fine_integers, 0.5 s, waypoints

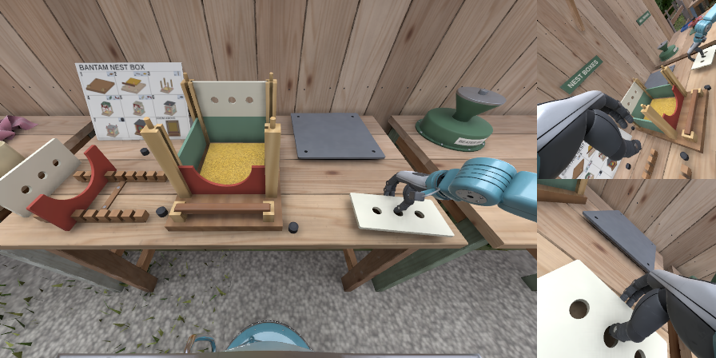R 472 -374 47, -3 3 -100, 100 -7 -3, 40, tips 14 16 124, 23 71 125, 6 71 125. L 356 397 399, 23 -15 -96, -79 56 -27, 32, tips 15 -24 124, 24 -70 125, 7 -70 125. Base. Head 0 48. Camera 153 0 496, 67 0 -74, 0 -100 0
47213,-37375,4714,-22667,-21215,41,4017,1424,1553,12440,2345,7079,12540,579,7063,12524,35581,39717,39917,-13748,26494,-3551,3159,1456,-2374,12377,2380,-7023,12511,666,-7042,12477,0,0,0,6,8382

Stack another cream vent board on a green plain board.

48798,-33551,5834,-24541,-16339,435,2564,1587,3858,12023,2219,5924,12277,553,6028,12216,37167,30119,45523,-12267,25533,-5458,3351,1469,-2261,12373,2379,-7102,12511,683,-7133,12476,51,14,0,3,8382
